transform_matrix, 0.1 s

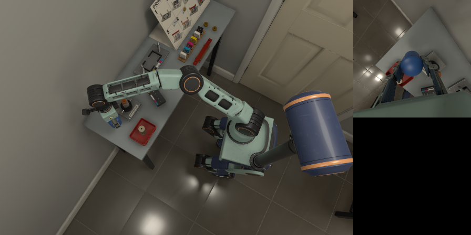R 641 139 129, 0 2 -100, 73 -68 -1, 56. Base. Camera 265 400 1252, 8 -30 -95, -96 -27 0
matrix: 0.683 0.730 0.004 0.641 0.730 -0.683 0.017 0.139 0.015 -0.009 -1.000 0.129; gripper: 0.056
base: 0.000 0.000 0.000

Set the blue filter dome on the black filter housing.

matrix: 0.327 0.945 0.001 0.641 0.945 -0.327 0.009 0.126 0.009 -0.002 -1.000 0.165; gripper: 0.048
